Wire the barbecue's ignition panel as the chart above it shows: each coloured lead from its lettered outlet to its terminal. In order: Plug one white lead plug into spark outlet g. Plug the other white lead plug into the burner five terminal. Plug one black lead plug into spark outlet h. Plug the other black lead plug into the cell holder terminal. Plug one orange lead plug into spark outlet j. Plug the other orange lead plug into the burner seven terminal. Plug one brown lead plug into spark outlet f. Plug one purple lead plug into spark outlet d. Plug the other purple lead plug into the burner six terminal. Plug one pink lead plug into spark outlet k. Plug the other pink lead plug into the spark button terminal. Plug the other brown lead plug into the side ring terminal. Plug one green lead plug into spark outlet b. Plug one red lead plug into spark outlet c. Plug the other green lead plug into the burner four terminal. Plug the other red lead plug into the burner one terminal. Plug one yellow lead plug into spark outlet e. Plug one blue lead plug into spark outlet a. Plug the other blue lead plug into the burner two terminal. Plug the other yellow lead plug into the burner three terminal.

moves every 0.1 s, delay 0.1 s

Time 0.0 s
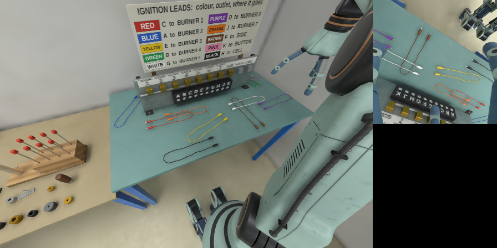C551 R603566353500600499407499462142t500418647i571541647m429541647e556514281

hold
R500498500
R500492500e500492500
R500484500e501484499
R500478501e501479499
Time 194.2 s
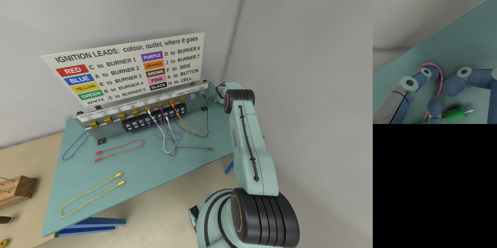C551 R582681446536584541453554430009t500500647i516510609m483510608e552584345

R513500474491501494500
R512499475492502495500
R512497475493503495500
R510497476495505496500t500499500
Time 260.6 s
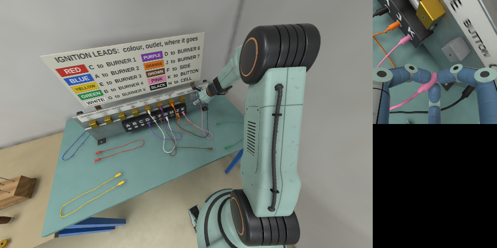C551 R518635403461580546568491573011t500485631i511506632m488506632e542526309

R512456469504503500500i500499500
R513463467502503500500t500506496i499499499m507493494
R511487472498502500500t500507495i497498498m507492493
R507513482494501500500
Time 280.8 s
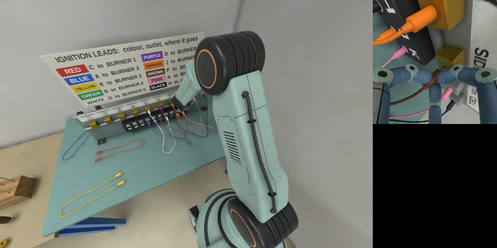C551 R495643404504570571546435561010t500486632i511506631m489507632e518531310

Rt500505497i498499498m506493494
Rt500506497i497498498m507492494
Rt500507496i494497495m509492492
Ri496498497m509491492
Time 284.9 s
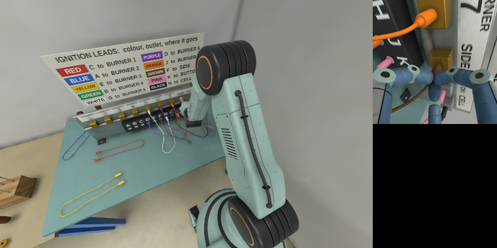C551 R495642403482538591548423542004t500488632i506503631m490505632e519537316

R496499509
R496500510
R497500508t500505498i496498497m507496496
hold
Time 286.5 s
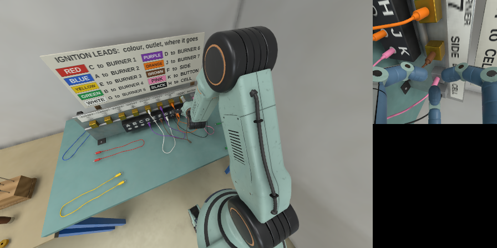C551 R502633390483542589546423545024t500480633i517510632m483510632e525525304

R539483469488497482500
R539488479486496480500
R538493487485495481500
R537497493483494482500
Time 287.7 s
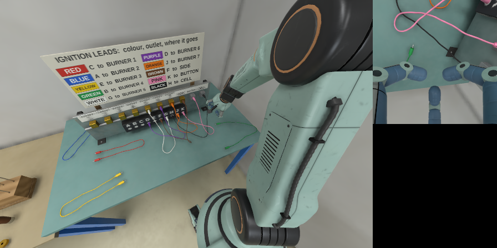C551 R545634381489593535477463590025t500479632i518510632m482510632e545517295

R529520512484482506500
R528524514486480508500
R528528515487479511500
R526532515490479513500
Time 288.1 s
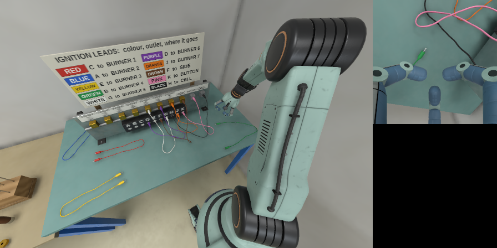C551 R557644386471595508454478586025t500479632i518510632m482510632e556531314

R525536515492479515500
R522542514495482515500
R519548514497485513500
R513544510498491509500
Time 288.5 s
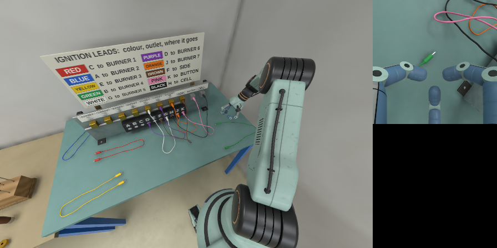C551 R566662391451587489437474573025t500479632i518510632m482510632e570557332

R506535506498497504500
R502521502
hold
R500501500
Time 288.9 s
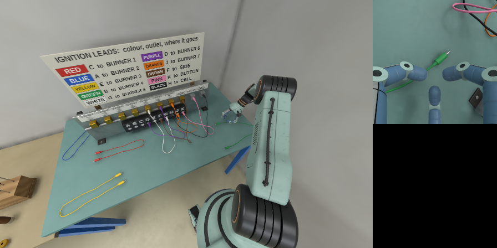C551 R568672392449585486436473572025t500479632i518510632m482510632e573568336

hold
R499500500
R489504499500497500500
R476510496500494500500
R474514496499493499500
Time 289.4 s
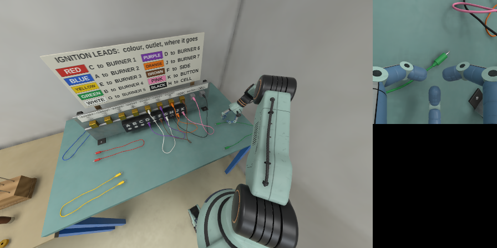C551 R564673392449585484434473570025t500479632i518510632m482510632e570568337

R481515497500493499500
R489514498500496500500
R495513499
R498510500500500500500
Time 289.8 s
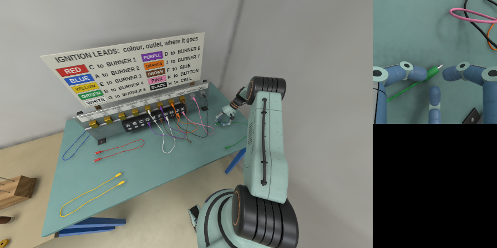C551 R557680390451585480428474564025t500479632i518510632m482510632e567571339

R499507500t500501500i499500500m501500500
R500505500t500503499i497499499m502499499
R500503500t500503500i498499500m502499500
R500503500t500505500i496498500m504498500
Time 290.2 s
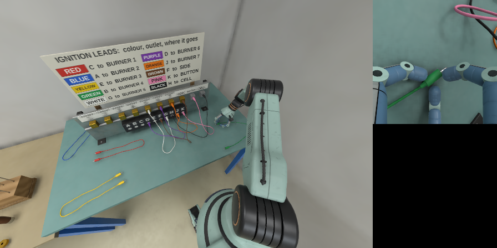C551 R557682391451585480428474564022t500481632i516510632m483509632e567573339

Rt500504501i496498501m503498501
Rt500504501i496497501m504498501
Rt500504500i498499500m504498500
R500501500t500499500i501500500m505497500
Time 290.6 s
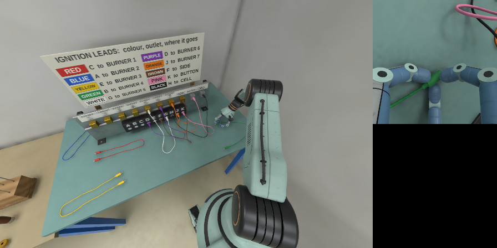C551 R557682391451585480428474564014t500485633i514508633m487508633e567573340

R500498500t500501498i496498497m503498497
R499494500t500503497i494497496m504497496
R499489500t500505497i494497497
R500486500t500504498i497498499
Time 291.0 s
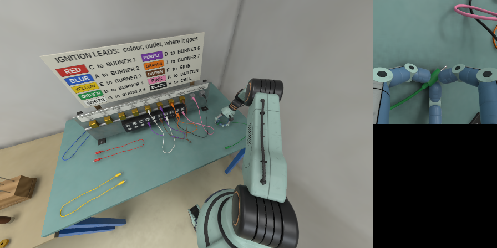C551 R557681391451585480428474564010t500485632i510506630m489507632e567571339

R501484500t500504498m504496497
R501483500t500505498m505495496
R500483500t500505497i498499499
R500489499m506494495
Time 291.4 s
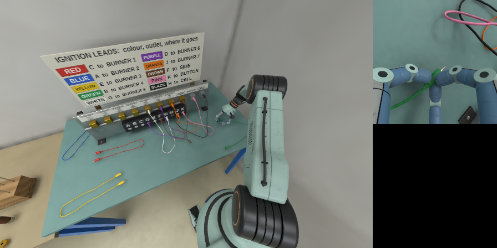C551 R557674391451585480428474564009t500486632i509505630m489508632e567566337

R500496499i499499500
R500499500
hold
R500499500
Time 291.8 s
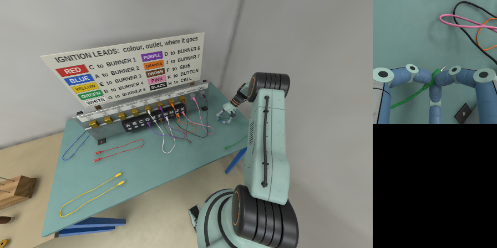C551 R557672390451585480428474564009t500486632i508505629m489508633e566565337

R501492494499500500500m505493495
R503482485499501500500
R501470473498502501500
R496460463496502501500t500505496m506492494
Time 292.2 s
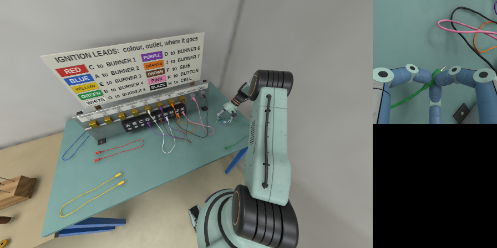C551 R558666386451585480429474565009t500486632i508505629m488507633e566556332

R488458458496501501500t500506496i499499500m506491493
R480461457496499501500t500507495i498498499m507490492
R471465458496499501500m508490492
R465469459496500500500t500508495
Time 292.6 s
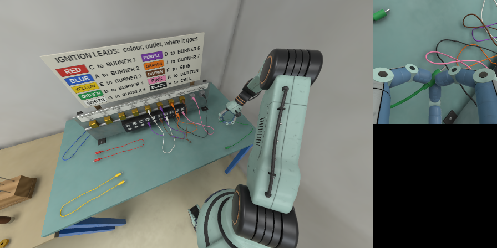C551 R551649368449583477430476567008t500486632i508505629m488507632e560537319

R459474460497504498500i498499500
R454478461498508496500
R450482464500510495500
R448486466501511494500
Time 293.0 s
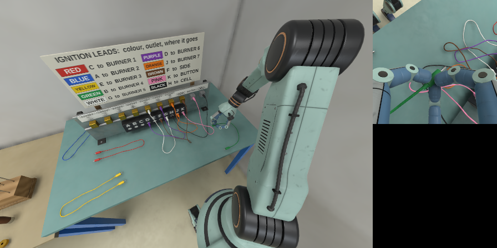C551 R533638351451585479435481574008t500486632i507504629m488507633e549521302

R446489469502512494500i500499501m509490491
R444492471504511495500
R443495474504511497500
R442497476504511498500
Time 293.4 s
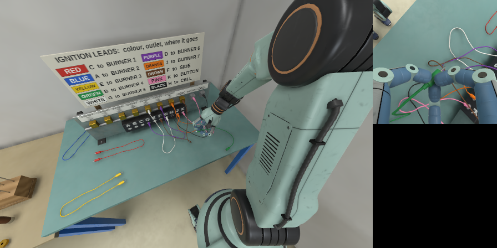C551 R510634339457590491446483583008t500486632i508504629m488507633e539513284

R440500479505512499500
R439502481505512501500
R438504484504513502500
R438506487503515502500
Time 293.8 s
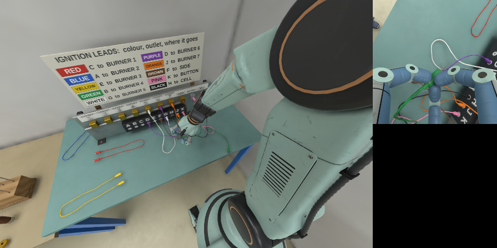C551 R484635330458591505462477590008t500486632i508504630m488507633e534511277

R439510490503516503500i501500502m508490491
R440512493503518504500
R439514497503520504500
R438516502503522505500
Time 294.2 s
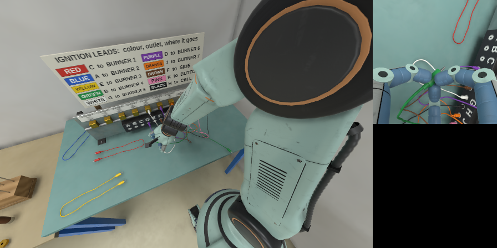C551 R458640327459589520486472595008t500486632i508504630m488507633e520515281

R439517508504524507500
R441518512505525508500
R444520518506525510500
R449523525506525510500
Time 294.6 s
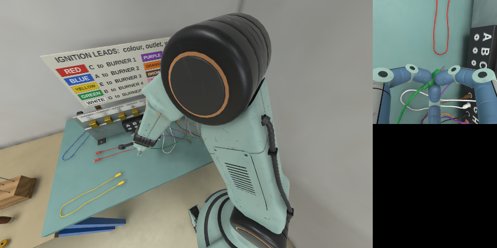C551 R434649332462584540522467592008t500486632i508504630m488507633e499526285

R458525533506525510500
R467528541506524510500
R479529548506519508500
R490528553504513505500
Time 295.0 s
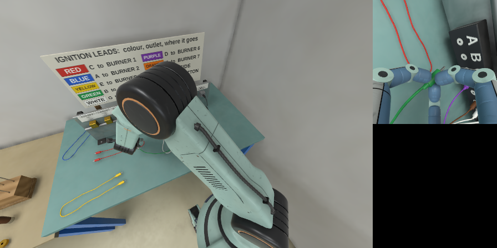C551 R418660347469575558557465575009t500486632i508504630m488506633e483543292

R498522548503509503500
R503515537502506502500
R503508520
R501503507501501501500t500507495i502501502m508491492
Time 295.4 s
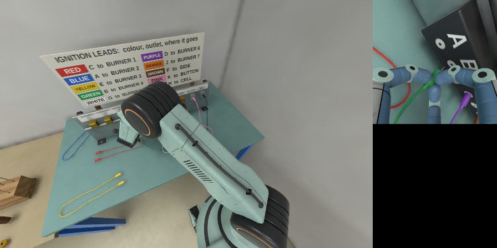C551 R418668365474572564566465566009t500486632i508504630m488506633e480553300

Rt500505496i503502502m506493494
hold
Rt500506495m507493493
Rt500506496i500500501
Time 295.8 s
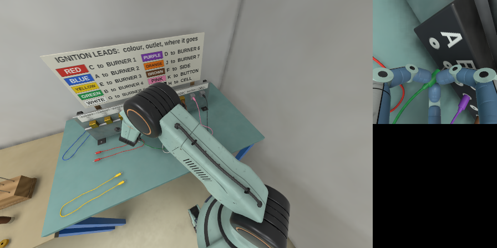C551 R418668366474572565567465565010t500486632i510506632m488507633e480553300

R500500501500499501500
R502499502499497502500
R503499502498497503500
R502500502499498502500
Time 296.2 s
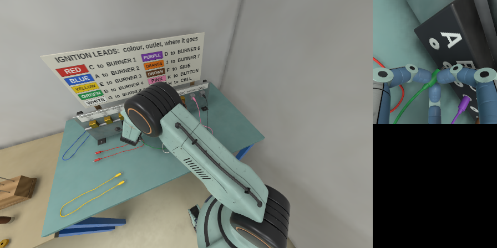C551 R419668366471572564566467568010t500486632i511506632m488507632e482552301

R500500502
R499500503
R498500504i499500499m506493494
R498500504
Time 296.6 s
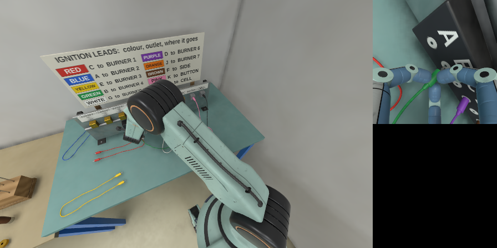C551 R418668368469572563565468569010t500486632i511506632m488507632e482553302

R498500504i498499499m507493494
hold
Rt500507496i498499499m508492493
Rt500508495i497498499m509492492
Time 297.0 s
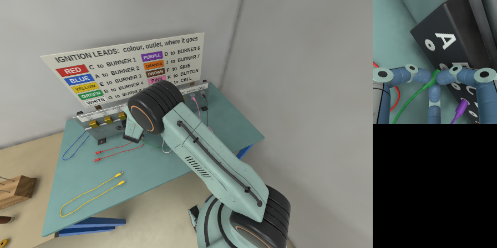C551 R418668368469572563565468568009t500486632i509505631m488506632e482553302

Rm509491492
R500500500m509492492
R502500498t500507495
R503500495t500507496i499499500m508492493
R503500494t500506496i501500501m506493494
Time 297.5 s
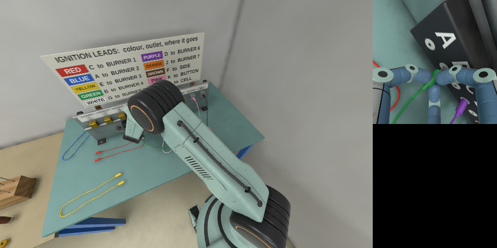C551 R419668367469572563565468569009t500486632i509505631m488506632e482552301

R501500495
Rm507493494
R500501499
hold
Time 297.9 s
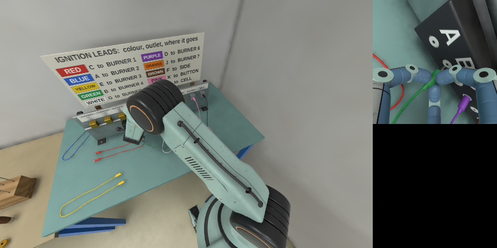C551 R419668366469572563565468568010t500486632i510505631m488507632e482552301

hold
R500499500499501499500
R500499501
R499499502
hold
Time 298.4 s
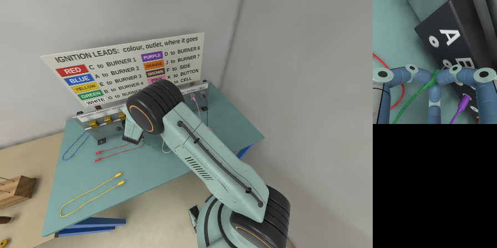C551 R419668366471572562566468568010t500486632i510505631m488507632e482552301

R499500503
R498500504
R498500504
R499500504
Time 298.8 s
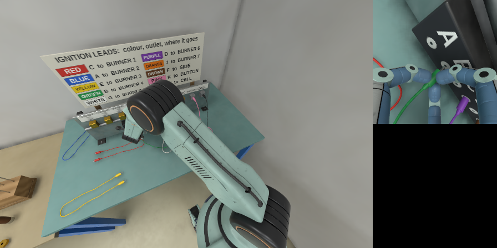C551 R418668368471572562566468568010t500486632i510505631m488507632e482553302

hold
hold
R499499503506501502500i498500499m507492493
R498499505510501504500t500508495i496499498m509491492
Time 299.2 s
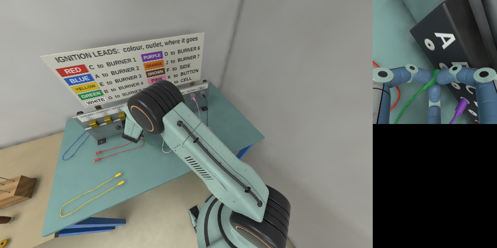C551 R418668368470572563566467568010t500486632i510505631m488506632e481553302

R497499504508500503500t500509495i495498497m510490491
R498498504t500510494i492496493m512491490
R499499503i495497495m511491491
Rt500509494i497498498
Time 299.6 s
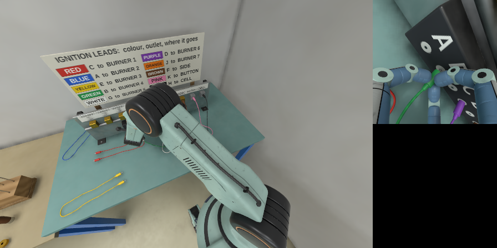C551 R418668369468565569567464565006t500486632i505503627m487506632e480555301

Ri500499501
hold
hold
Ri501500502m511490490
Rt500507495m509493493
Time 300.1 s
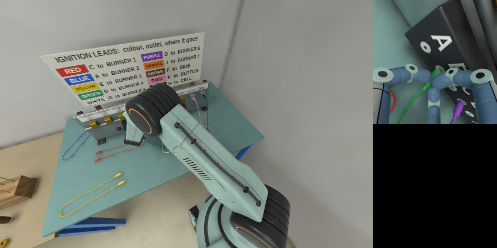C551 R417668369468565569567464565006t500486632i504502626m487506632e480555302

Rt500503499i500500501m503497498
Rt500499500i501501500m499501500
R500500501t500497500i503502500m497502500
R501500499501500501500t500497500
R502502496507501502500
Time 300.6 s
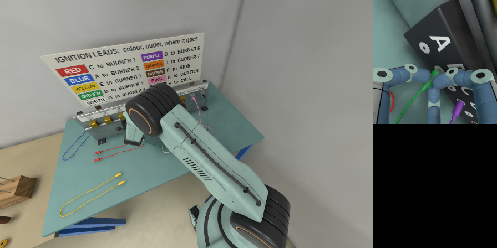C551 R418667370468564570567464564010t500484633i506504627m486507632e480555301

R503502492513502504500i503502501
R504502490516502505500i504502502
R503501491516501505500i504502503
R502501495510500504500i505502504m500501500
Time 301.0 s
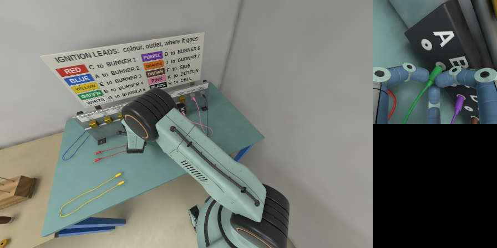C551 R419667367466549581571457556015t500482633i510506628m484508632e475560299

R500501498504500502500i504502503
Ri503502502
Ri502502502
Rt500506500i497499501m504498500
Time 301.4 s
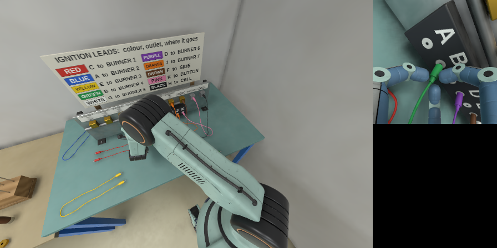C551 R419667366465543584572455553018t500482633i514508632m484509633e474561299

R501500499
R501499498t500505500i496497500m504498500
R500499499t500505500i496497500m505498500
R499500501t500504500i496497500m504498500
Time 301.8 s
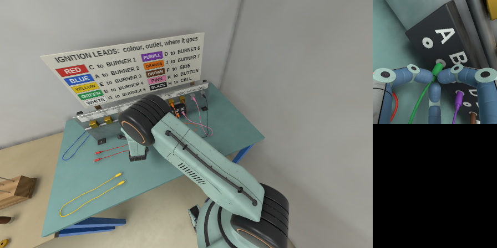C551 R419667365465543584572455553008t500489633i510506633m489506633e474561299

R499500503t500505500i496498500m504498500
R499500503t500500499i496498500m500499500
R499499504i496498500
R498500506t500506495i494496495m508495494
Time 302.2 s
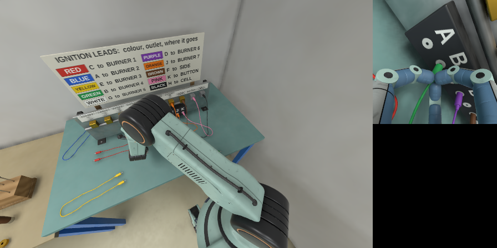C551 R419667366465543584572455553004t500489633i506504633m489506633e474561299

R497500506t500512492i488493489m515492488
R497499507t500517489i484491484m520489483
R497500509t500516490m519489484
R496500510t500515490i486492487m519489484
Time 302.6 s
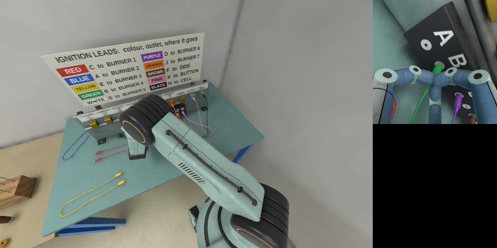C551 R418667367465543583572455553001t500490632i504503630m490506633e475561300

R496499510
R497499509
R497499510
hold
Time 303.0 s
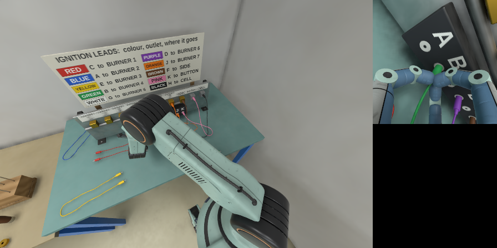C551 R418667368465543583572455553001t500490632i504503630m490507633e475562301

hold
R498499506t500513491i488492489m517489486
R499499504t500506495i496497495m510494492
R500499503t500494499i509504501m498501498
R500499502t500494500i510505502m497501500
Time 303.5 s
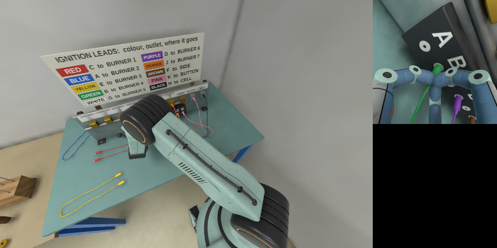C551 R418667368465543583572455553002t500489632i504503629m490506632e475561300

R501497499t500490501i513507503m492505500
R502495494i508505502m493504501
R505490488i506503501m494503501
R507486483500500499500
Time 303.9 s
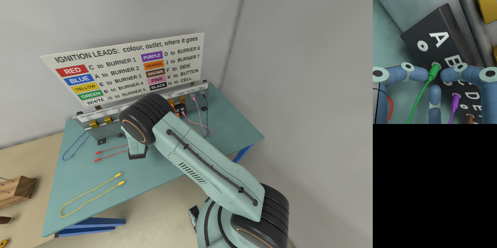C551 R419664365465543584572455553023t500480633i517510632m483510632e476558298

R511483477497496494500m499501500
R513481473494492489500
R511483476492488486500
R509488483491485484500
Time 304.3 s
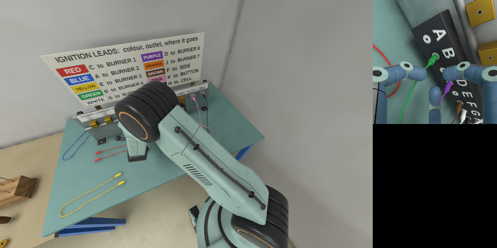C551 R424657355463553576559450563026t500479633i518510633m482511632e482545293

R507491489491484483500
R506492491491483483500
R506493492491481485500
R506494493491480487500
